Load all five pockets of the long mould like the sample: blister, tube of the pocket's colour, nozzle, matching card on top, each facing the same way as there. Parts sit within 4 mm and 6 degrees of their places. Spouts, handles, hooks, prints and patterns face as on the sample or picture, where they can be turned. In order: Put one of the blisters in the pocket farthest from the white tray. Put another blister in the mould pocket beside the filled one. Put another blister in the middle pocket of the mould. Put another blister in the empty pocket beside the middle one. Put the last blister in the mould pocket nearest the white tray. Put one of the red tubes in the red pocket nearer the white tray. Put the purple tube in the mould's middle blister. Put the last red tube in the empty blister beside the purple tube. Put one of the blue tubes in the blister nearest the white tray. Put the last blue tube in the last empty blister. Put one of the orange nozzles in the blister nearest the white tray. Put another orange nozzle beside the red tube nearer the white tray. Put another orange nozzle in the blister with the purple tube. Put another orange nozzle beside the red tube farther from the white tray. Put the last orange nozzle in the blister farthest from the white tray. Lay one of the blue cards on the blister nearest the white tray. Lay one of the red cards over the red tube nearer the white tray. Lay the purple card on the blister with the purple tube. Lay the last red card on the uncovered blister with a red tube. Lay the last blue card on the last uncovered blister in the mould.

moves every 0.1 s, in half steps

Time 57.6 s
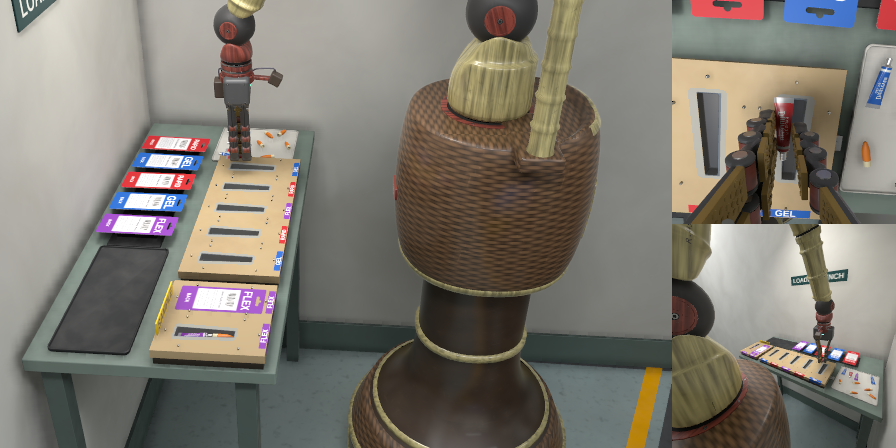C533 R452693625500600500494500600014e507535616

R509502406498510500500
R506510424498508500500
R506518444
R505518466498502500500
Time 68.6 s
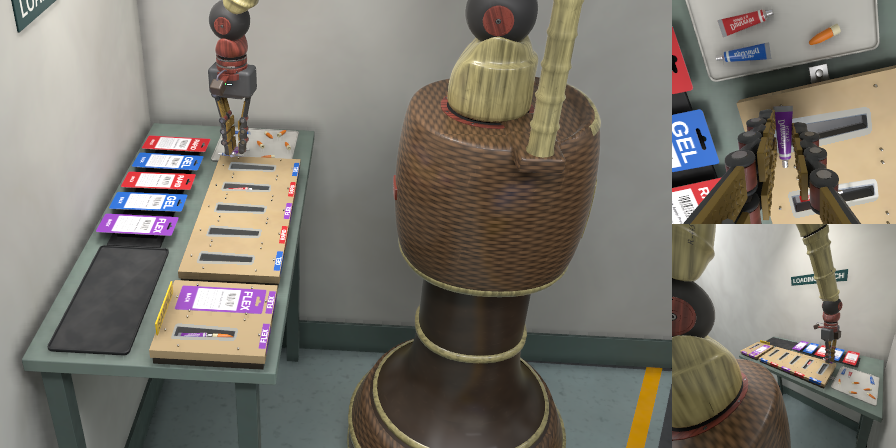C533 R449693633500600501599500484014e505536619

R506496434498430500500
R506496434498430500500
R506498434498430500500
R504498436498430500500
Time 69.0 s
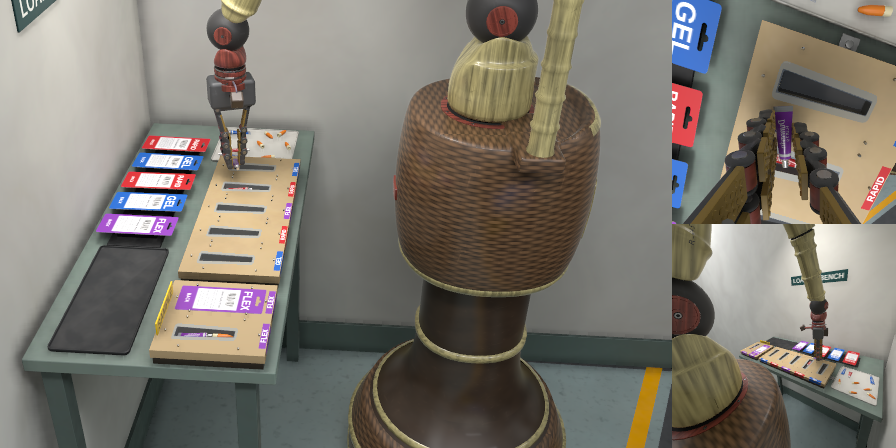C533 R450693618500600500593500536014e505535611

R504498436498430500500
R504496436498430500500
R506496434498430500500
R504496436498430500500
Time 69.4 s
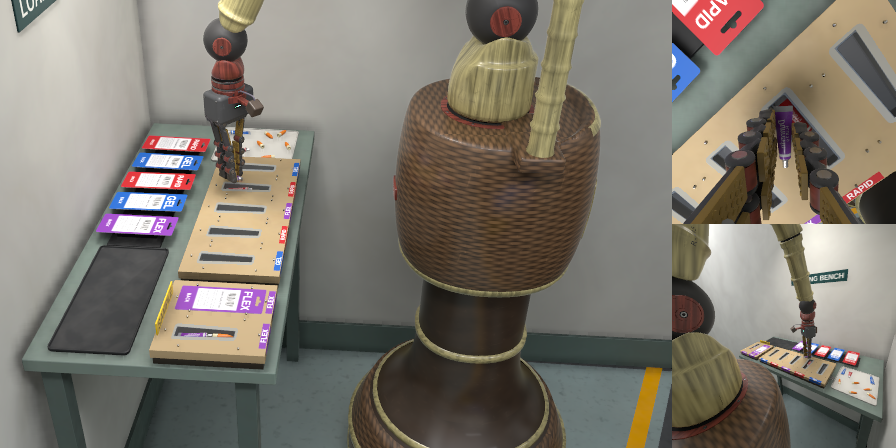C533 R450693604500600500562500578014e505534603

R504498438500430500500
R504498442500436500500
R506502448498444500500
R505510460498454500500
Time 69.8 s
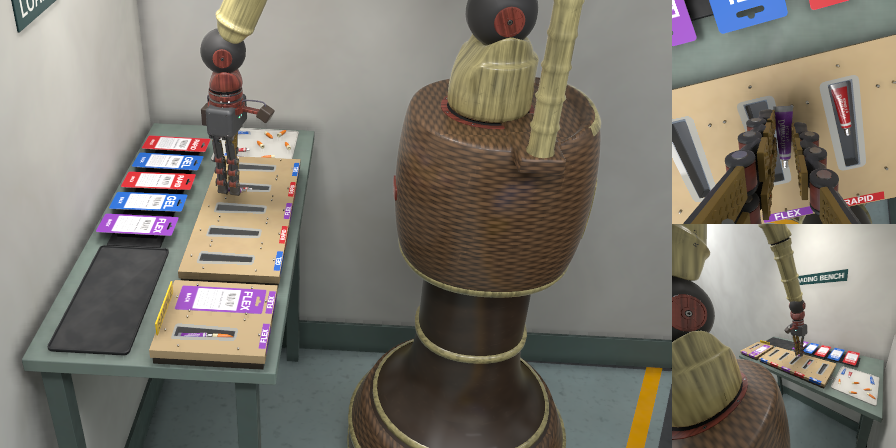C533 R451693591500600501519499598014e505535595

R503516472498466500500
R501514482498478500500
R500510490498488500500
hold
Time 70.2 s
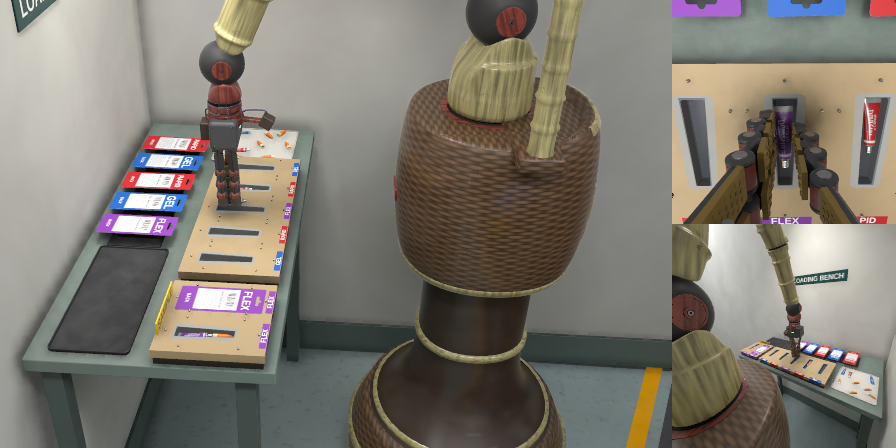C533 R451697586500600500500500600014e504537592

hold
hold
hold
hold
R502498504
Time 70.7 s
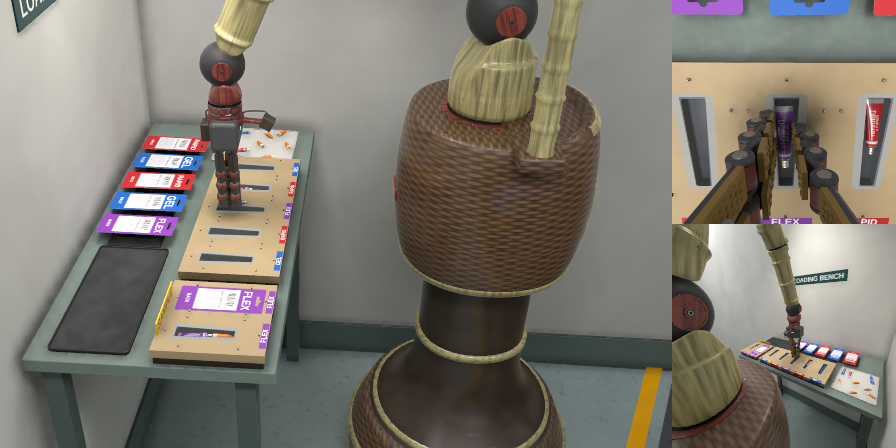C533 R451697586500600500500500600014e503537592

R502498506
hold
R502496502
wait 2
R502500502
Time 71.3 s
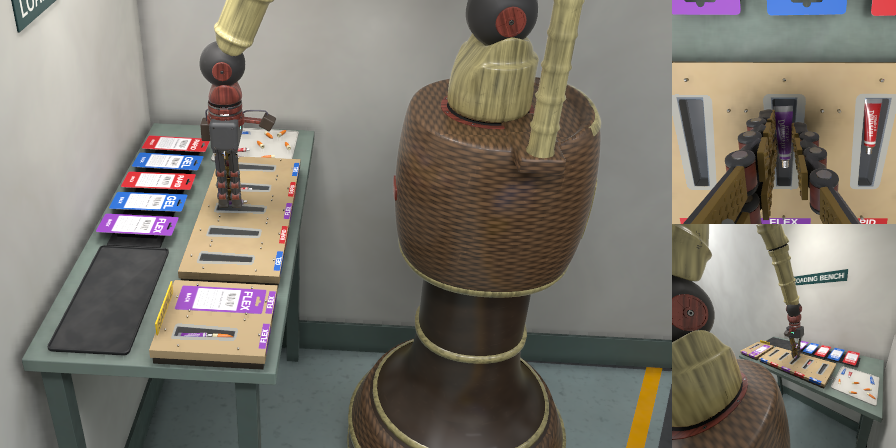C533 R451697587500600500500500600014e503537593

R500504502
R500506502
R502506502500502502500
R502504502
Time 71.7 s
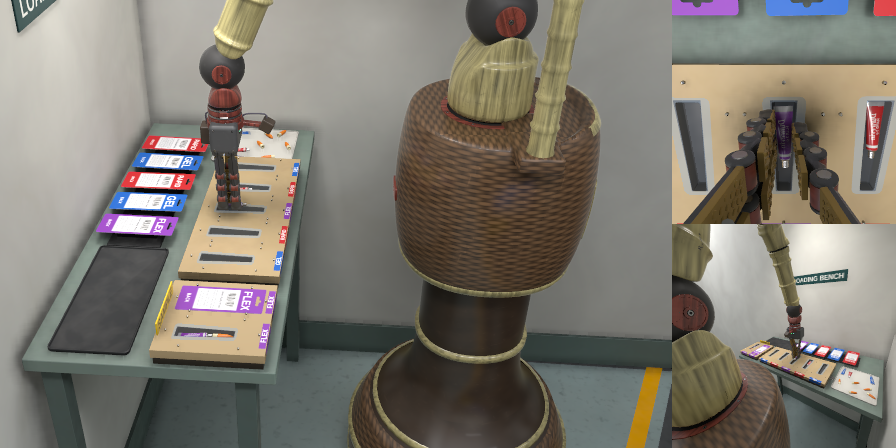C533 R451699587500600500501500600014e503538593

R502502502500500500505
hold
hold
hold
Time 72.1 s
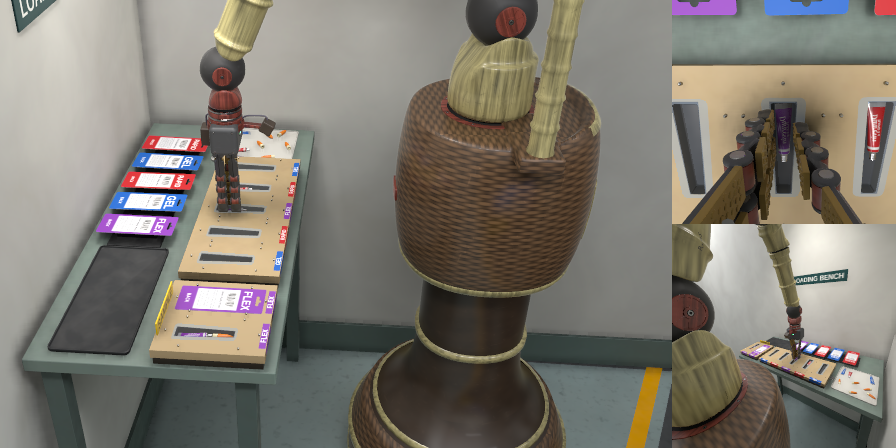C533 R451700587500600500500500600019e502539592

hold
hold
R502496502500500500504
R502490504
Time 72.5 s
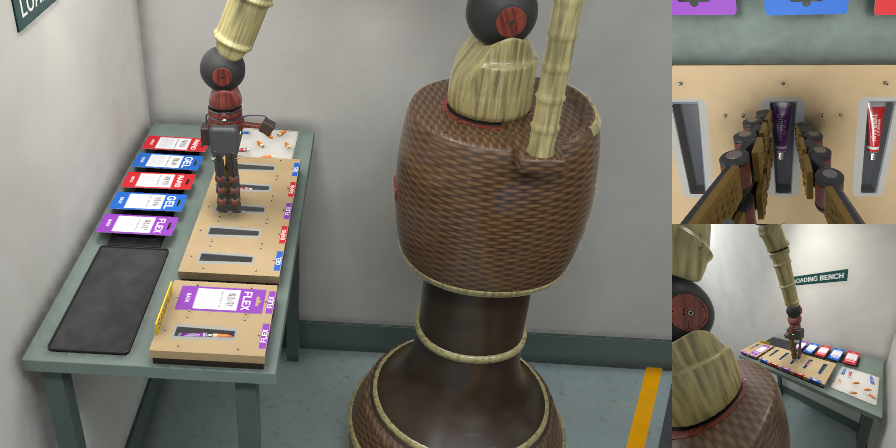C533 R451700587500600500500500600022e502539592

R502480510
R501468528
R500464550
R500472574500498500500
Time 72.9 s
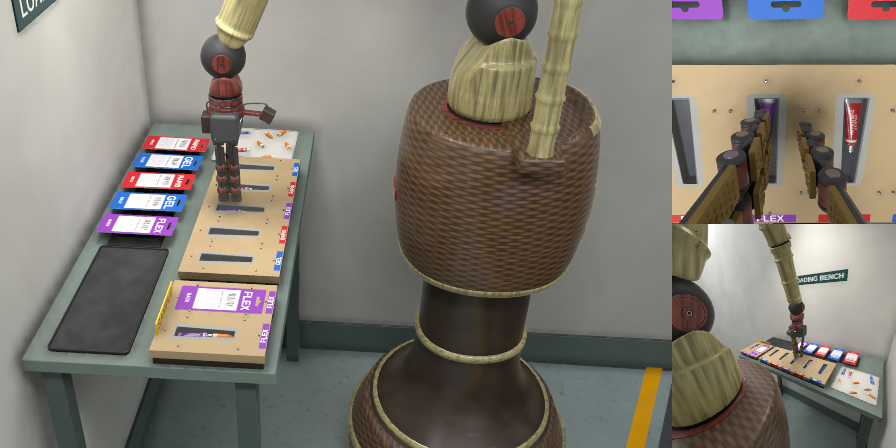C533 R451694592500600500500500600023e505535596

R497484594
R497494604500498500500
R497498606
R497498608502498500500
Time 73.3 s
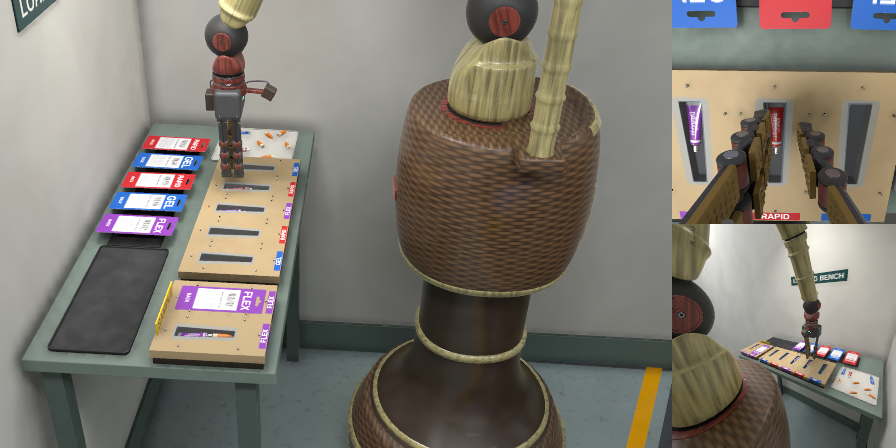C533 R450693614500600499499501600023e505535608

R497498608502496500500
R499498608
R499498608
R497496606502498500500
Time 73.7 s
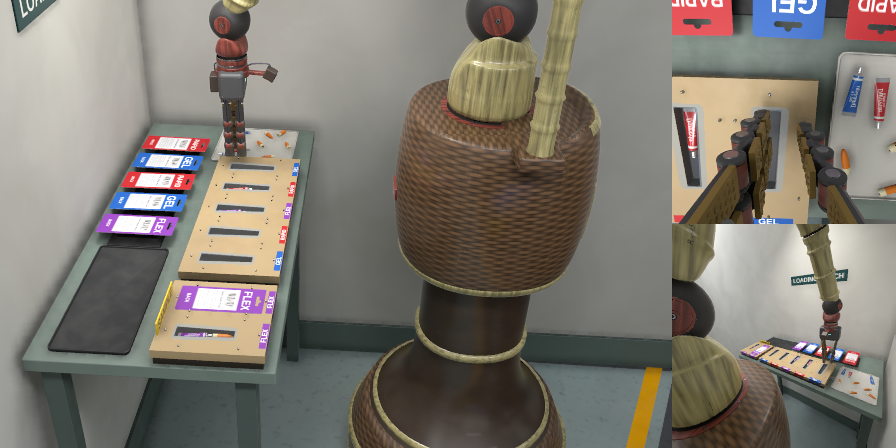C533 R449693637500600499497501600023e505537622

R497498602
R499502590502498500500
R498506576
R498514556502498500500
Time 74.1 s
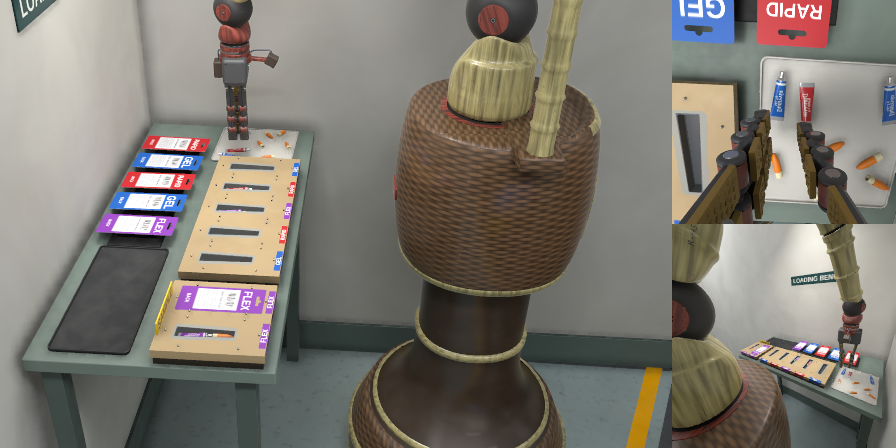C533 R448694657500600499496501600023e505540633

R501522538
R501520520
R502512508
R500502502502500502500
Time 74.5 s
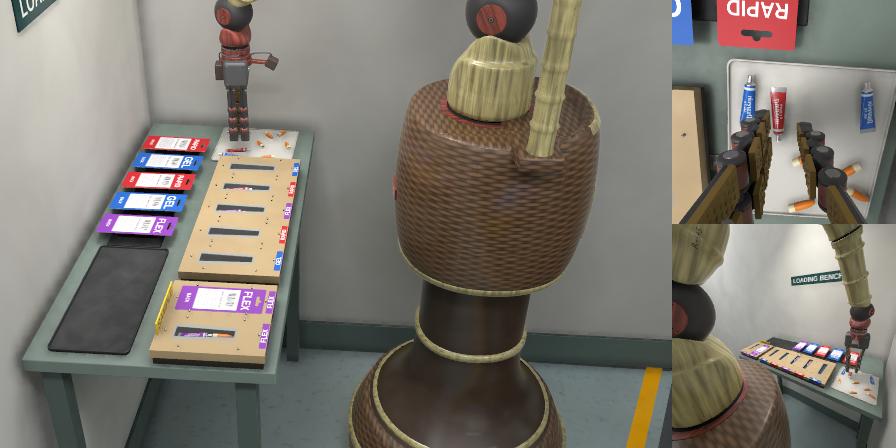C533 R448698663500600500495501600023e504544637

hold
hold
R502496498
hold
R502496496
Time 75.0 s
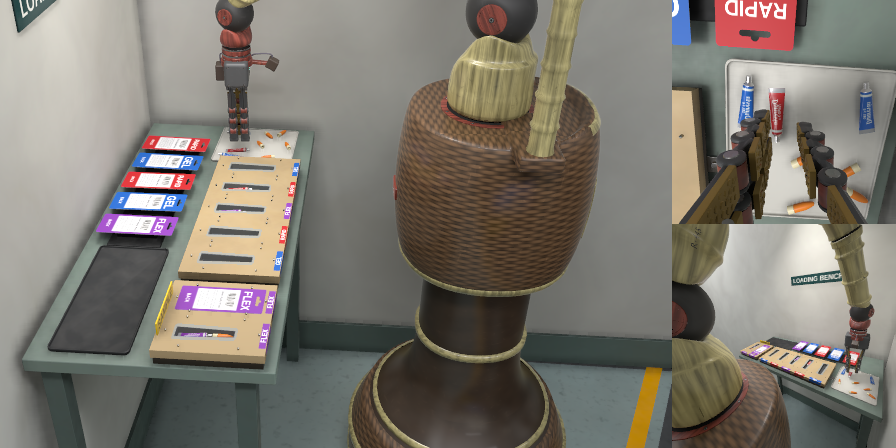C533 R448698663500600500495500600023e504544637

R502496494
hold
hold
hold
R500502496
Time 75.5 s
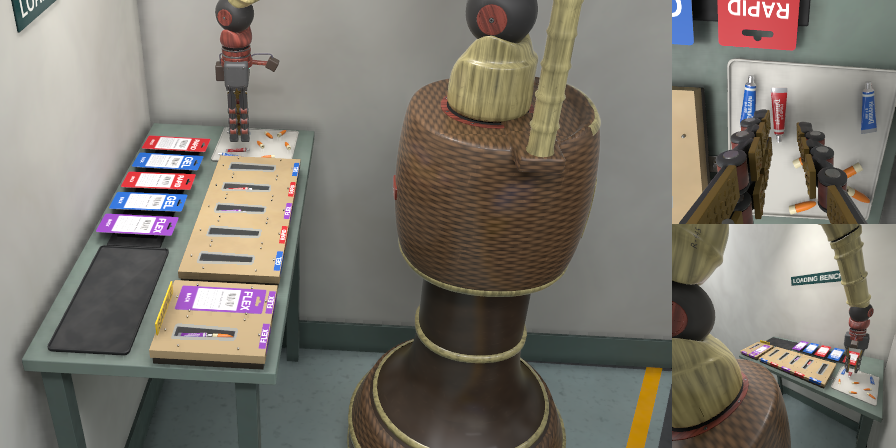C533 R448698663500600500495500600023e504544636

R500508492
R502518492
R502526496
R502528498
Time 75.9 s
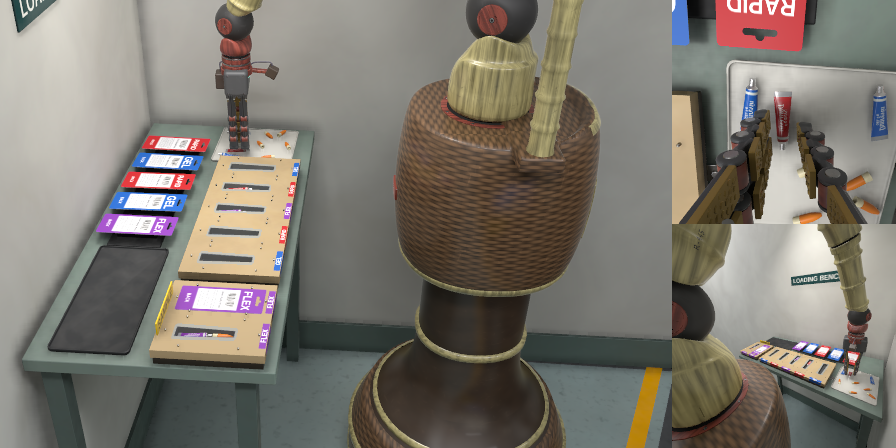C533 R448704662500600500495500600023e502547637

R502522500
R502512498
R502504498
R502498498
R502498498500500500490
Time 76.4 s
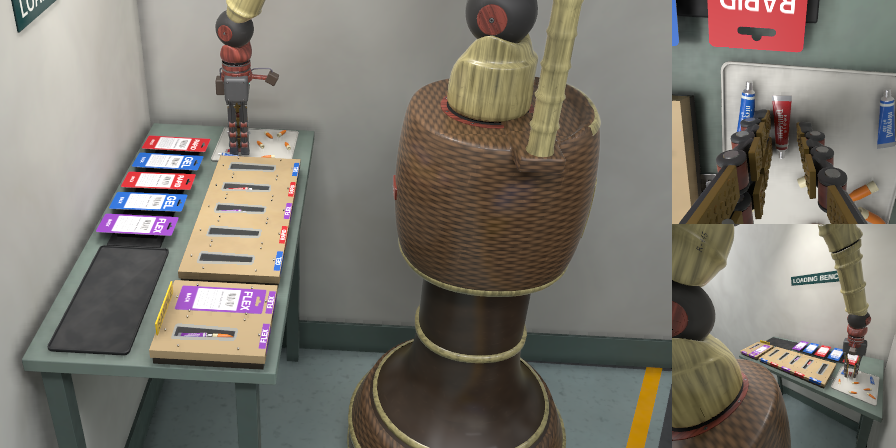C533 R448707662500600500495500600023e500550637

R502498498500500500489
hold
hold
hold
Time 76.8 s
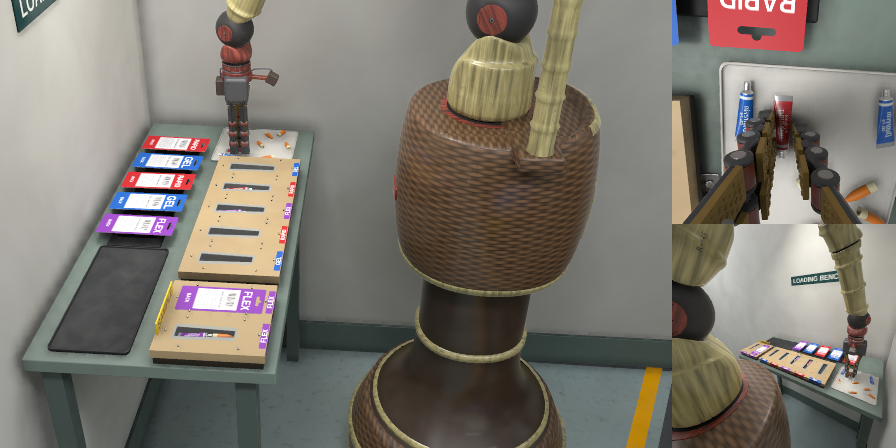C533 R448707662500600500495500600014e500550637

hold
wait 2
R502488496
R502476490
R503456474
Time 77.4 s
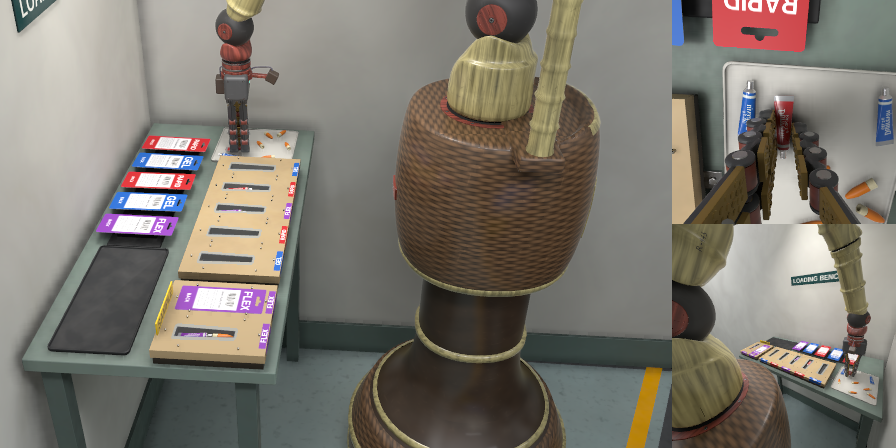C533 R448705661500600500495500600014e501548636

R506442452
R504442424
R507454402
R508472390500502498500
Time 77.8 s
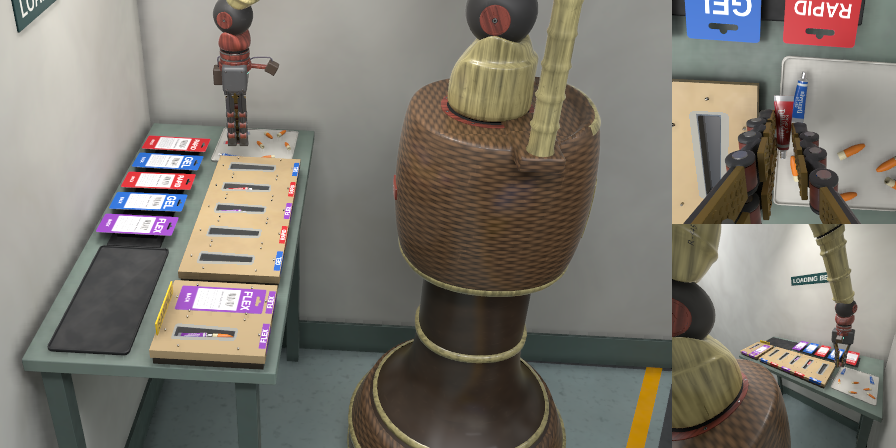C533 R449694646499600500495500600014e505538626

R506488386
R508496384498502500500
R508496386
R508496386498502500500
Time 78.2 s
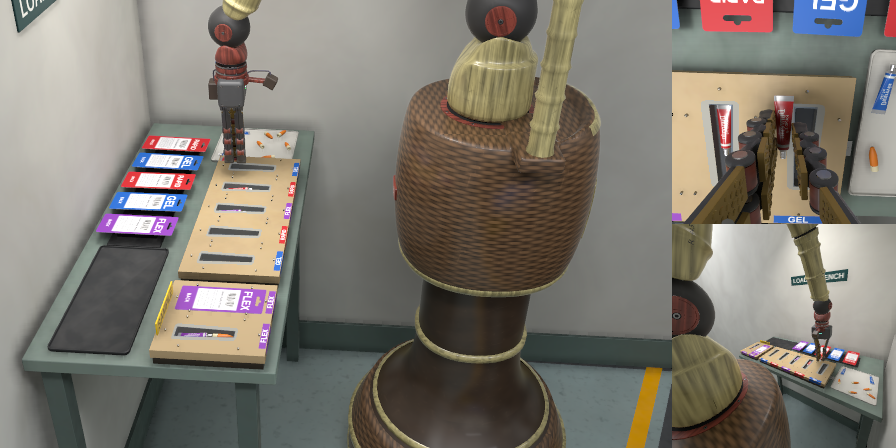C533 R450693622500600501497499600014e506535612

R508498386
R508498386
R508498386498502500500
R508498386
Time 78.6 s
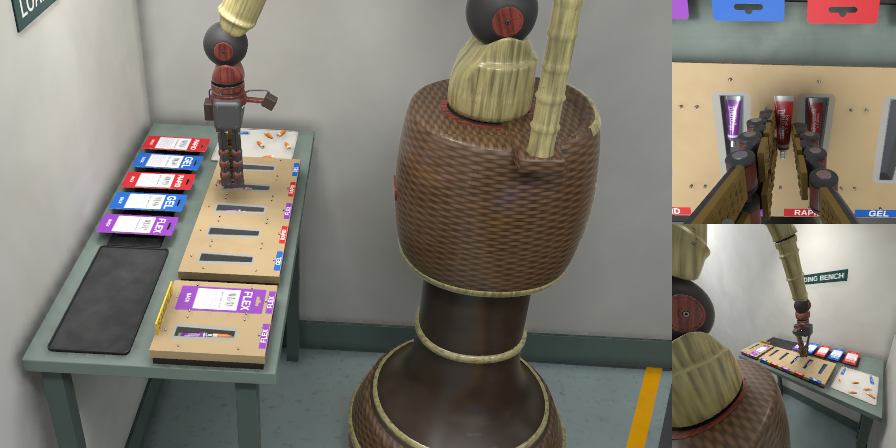C533 R451693597500600501498499600014e506534598

R508498388
R507500394
R507502404498502500500
R504510424
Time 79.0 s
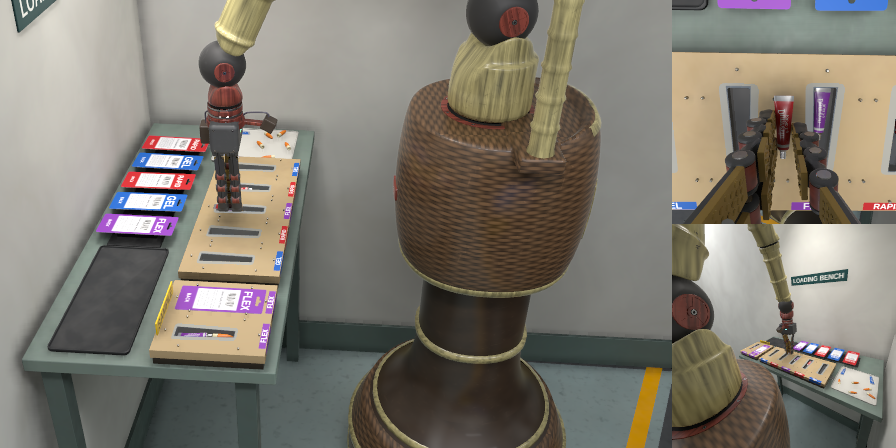C533 R453693574500600501499499600014e507535585

R502516444
R501518466
R503512482
R502504492
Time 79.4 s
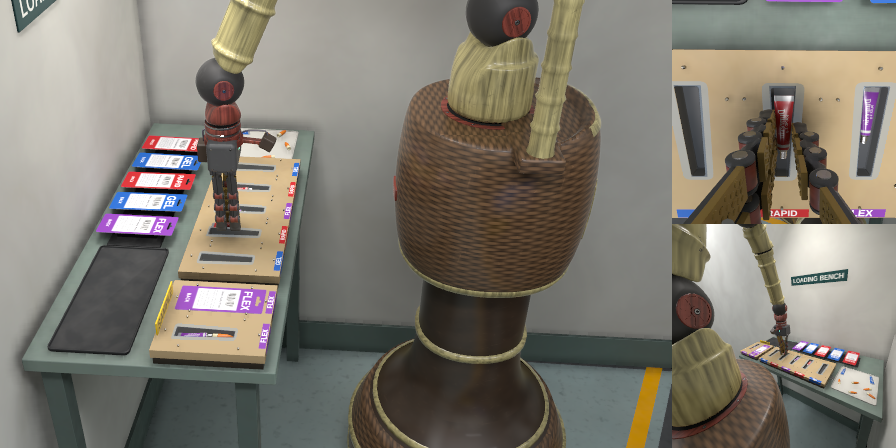C533 R453697565500600501499499600014e505538580

hold
R502496502
hold
hold
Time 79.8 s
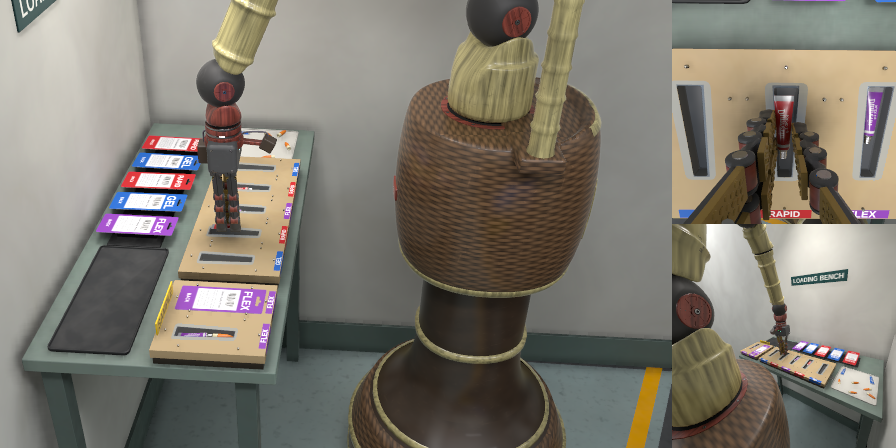C533 R453697564500600500499500600014e505538579

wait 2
R502498504
hold
R502496504
hold
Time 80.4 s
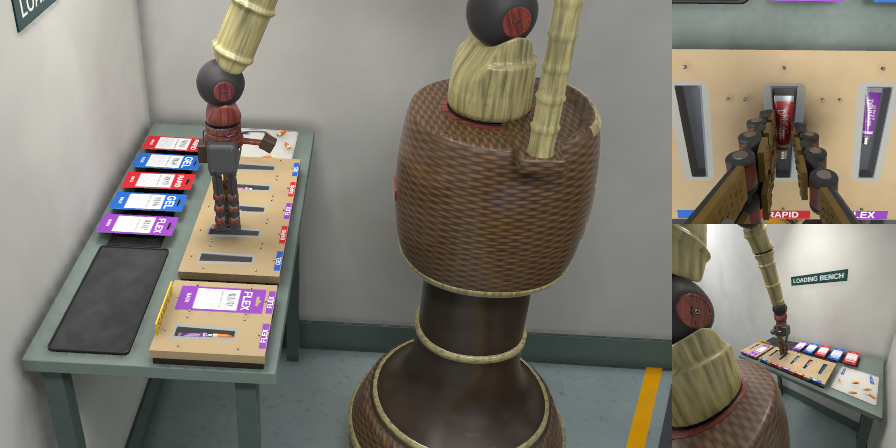C533 R453697565500600500499500600014e505538580

hold
R500500502
R500504502
R500506502
